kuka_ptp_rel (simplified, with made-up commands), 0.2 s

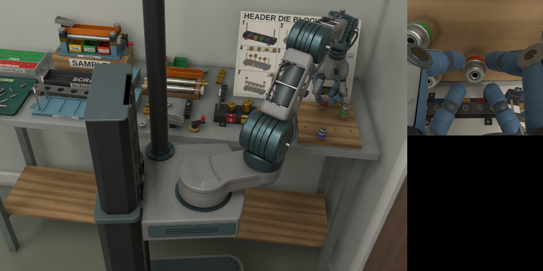R joints -12 -40 34 77 0 68 -72, 507 390 71, 0 0 -100, -56 83 0, 39, tips 0 -29 157, 29 0 157, 0 29 158, -29 0 158. Torso joints 545. Base. Camera -25 -837 963, 7 75 -65, 100 -7 3

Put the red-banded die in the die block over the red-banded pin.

PTP_REL {A1 0.41, A2 -0.46, A3 1.08, A4 1.33, A5 0.02, A6 -2.42, A7 0.02}
GRIP(29.1)
SET_thumb({thumb_x 0.0, thumb_y 2.5, thumb_z 0.0})
SET_index({index_x -2.4, index_y 0.0, index_z 0.0})
SET_middle({middle_x 0.0, middle_y -2.5, middle_z 0.0})
SET_ring({ring_x 2.9, ring_y 0.0, ring_z 0.0})
